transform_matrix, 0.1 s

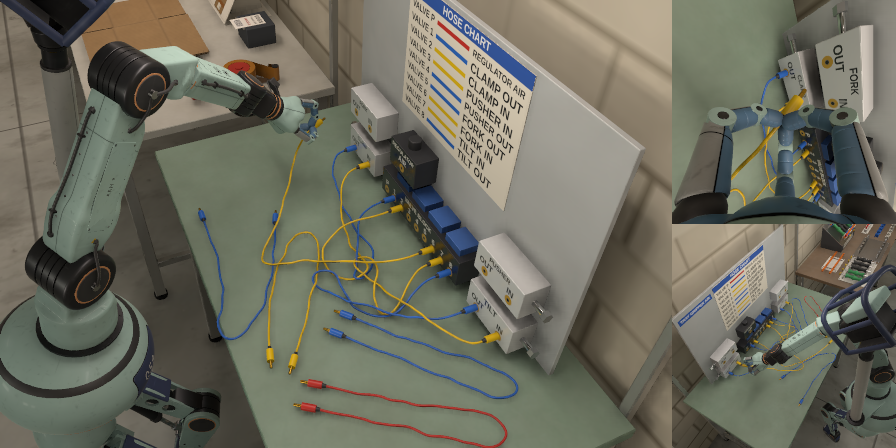R 407 497 170, 56 45 -69, 82 -43 38, 2, tips 0 -10 132, 6 3 129, -7 7 133. Base. Camera 447 -811 1105, 1 72 -70, 100 -2 0
matrix: 0.124 0.818 0.562 0.407 0.780 -0.431 0.455 0.497 0.614 0.382 -0.691 0.170; gripper: 0.002; thumb: 0.000 -0.010 0.132; index: 0.006 0.003 0.129; middle: -0.007 0.007 0.133
base: 0.000 0.000 0.000

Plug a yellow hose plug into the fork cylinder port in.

matrix: 0.313 0.692 0.650 0.441 0.720 -0.619 0.312 0.480 0.619 0.371 -0.693 0.174; gripper: 0.000; thumb: 0.000 -0.002 0.127; index: 0.001 0.001 0.126; middle: 0.002 -0.002 0.125
